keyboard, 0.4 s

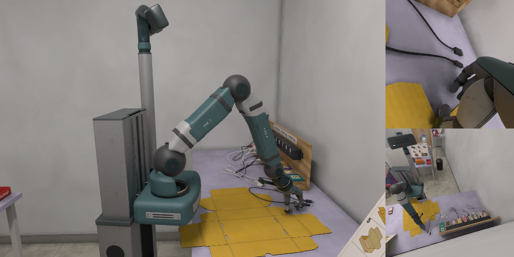R 415 579 1017, 8 98 -15, 87 1 49, 15, tips 18 26 106, 17 67 108, 6 44 74. Base. Camera 580, -1 20 98, 100 3 0

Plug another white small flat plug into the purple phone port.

> a8 f4 s11 e1
